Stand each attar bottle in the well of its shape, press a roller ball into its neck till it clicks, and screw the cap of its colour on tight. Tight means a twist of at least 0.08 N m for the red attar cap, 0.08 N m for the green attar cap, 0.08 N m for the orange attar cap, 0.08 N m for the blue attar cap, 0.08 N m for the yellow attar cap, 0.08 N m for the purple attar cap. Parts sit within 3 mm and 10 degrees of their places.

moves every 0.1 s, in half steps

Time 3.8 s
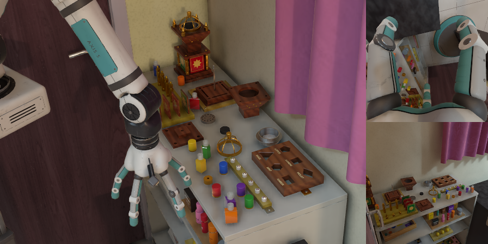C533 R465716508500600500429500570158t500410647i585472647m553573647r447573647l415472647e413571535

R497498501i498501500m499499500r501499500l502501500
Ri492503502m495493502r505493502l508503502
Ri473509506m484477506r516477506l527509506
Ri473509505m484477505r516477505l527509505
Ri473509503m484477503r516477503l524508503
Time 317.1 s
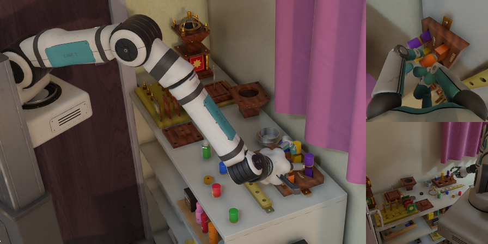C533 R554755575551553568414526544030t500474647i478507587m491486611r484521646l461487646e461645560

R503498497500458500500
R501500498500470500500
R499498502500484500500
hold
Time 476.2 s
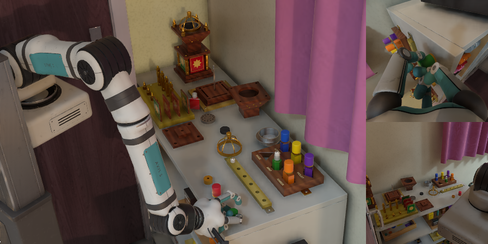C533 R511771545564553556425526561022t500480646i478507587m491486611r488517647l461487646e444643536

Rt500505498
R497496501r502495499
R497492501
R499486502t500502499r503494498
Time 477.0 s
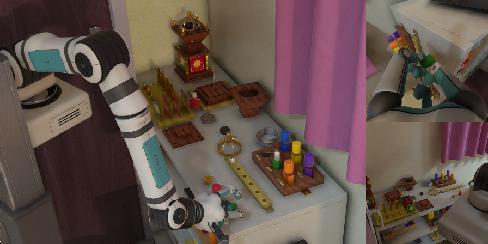C533 R512766546563553556425526560021t500481646i478507587m491486611r488517647l461487646e443639538

R540454551503494497500
R554458571504492495500
R561462582504490493500
R565466585504490493500
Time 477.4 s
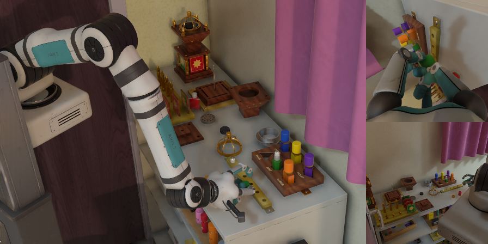C533 R523757560562549561422527557021t500481646i478507587m491486611r488517647l461487646e449634547

R565468585506490496500
R566468585506490496500
R565470583504492495500
R562478580503492497500
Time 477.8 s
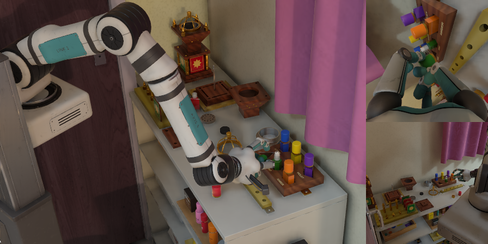C533 R537750578559545567419528552021t500481646i478507587m491486611r488517647l461487646e456633559

R556486571500492500500
R542492552500494500500
R525494534500498500500
R509496516
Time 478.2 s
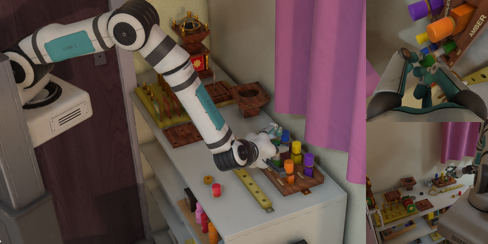C533 R547749590555545570417527548021t500481646i478507587m491486611r488517647l461487646e460635566

hold
hold
hold
hold
R496498499
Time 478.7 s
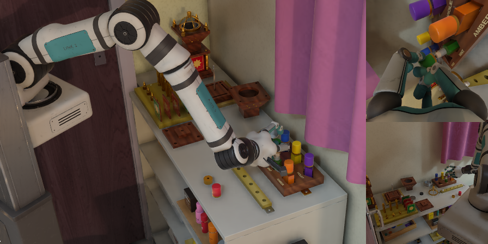C533 R548749591556545570417527549021t500481646i478507587m491486611r488517647l461487646e460635567

R495498496
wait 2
R497498501
hold
R497498501497498501500
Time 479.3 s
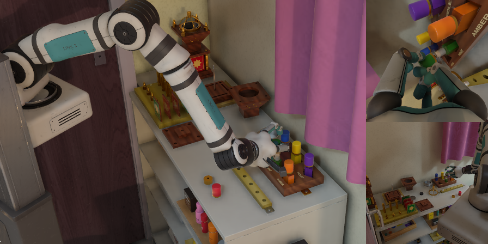C533 R547749590555545570417527548021t500481646i478507587m491486611r488517647l461487646e460635566

R499498502497500503500
R501498503496500507500
R501498504492500510500
R503500503492500510500
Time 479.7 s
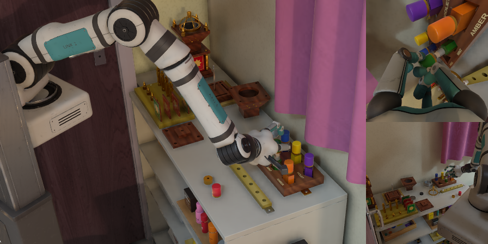C533 R548749591553551568415524547021t500481646i478507587m491486611r488517647l461487646e460634568

R501502503
R497508501
R497510501
R498512499
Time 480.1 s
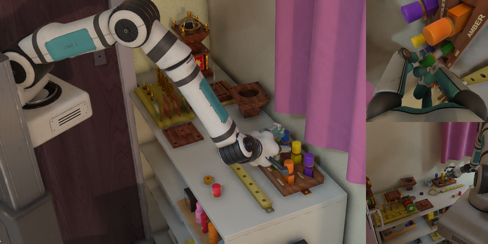C533 R548751591552553567415523547021t500481646i478507587m491486611r488517647l461487646e460634568

R498510499
R497508501
R499504504
hold
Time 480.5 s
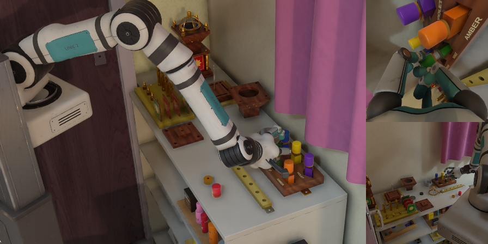C533 R548753591552553567415523547021t500481646i478507587m491486611r488517647l461487646e461636568

R496498501
R494498498
R496498494
R499498496
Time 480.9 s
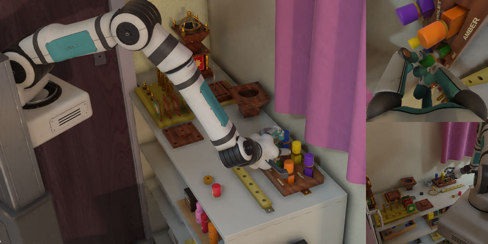C533 R548753591552553567415523547021t500481646i478507587m491486611r488517647l461487646e461636568

hold
R499500502
R497502503
R497504503
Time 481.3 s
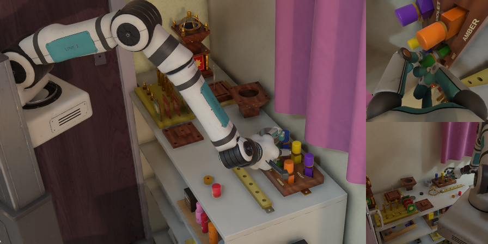C533 R548754591552553567415523547021t500481646i478507587m491486611r488517647l461487646e461637568

R497504501
hold
hold
Rt500503501r503495499
Rt500505501
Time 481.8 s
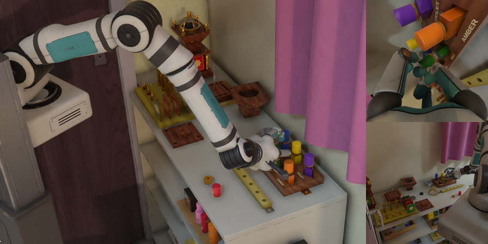C533 R548755591552553567415523547021t500481646i478507587m491486611r488517648l461487646e461637568

Rt500505501r503496499
Rt500507500r504494498
R497500501499500502500t500510497r505493497
Rt500511494r506491495
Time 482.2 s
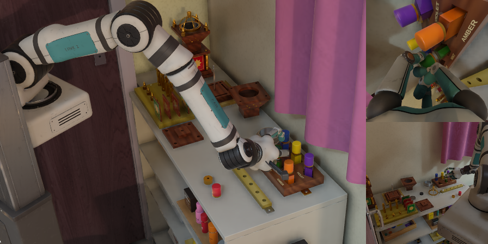C533 R548754591552553567415523547021t500483649i478507587m491486611r487518649l461487646e461637568

hold
hold
hold
Rt500500498
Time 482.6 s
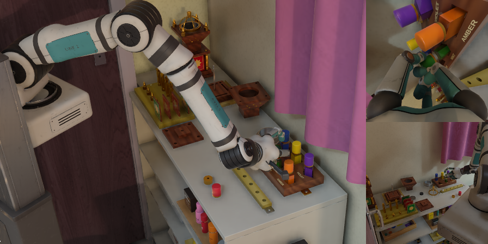C533 R548754591551553567415523547020t500484648i478507587m491486611r488518649l461487646e461637568

Rt500498498
Rt500498498
Rt500502497r505493496
R497498501498508499500t500508495
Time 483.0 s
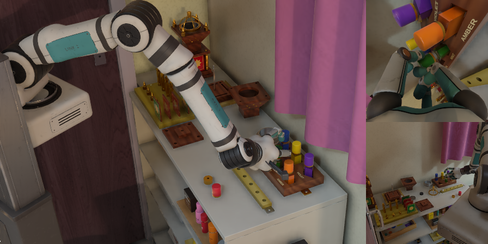C533 R548755591552553567415523547021t500479647i478507587m491486611r489514647l461487646e461637568

R497498501497518501500t500514494r504495497
R495496503495530503500
R494496504494540504500
R494498506494544506500t500501502
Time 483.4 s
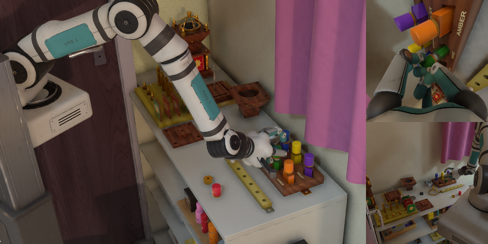C533 R548754591565557551428523566020t500484646i478507587m491486611r488518648l461487646e460631572

R494498506493544508500
R494498506495544509500t500502502
R496498505496544507500t500506499
R496500505496544507500t500509496r503494497
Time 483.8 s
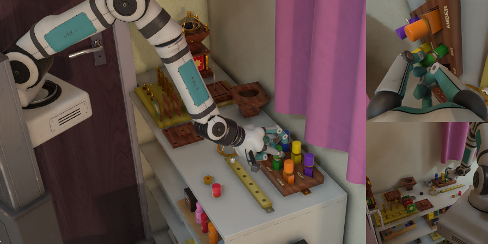C533 R547754591574562526452522585021t500481650i478507587m491486611r489516648l461487646e458624581

R498500506498546506500
R497500508499546504500
R497500508499546502500
R498500506499546502500
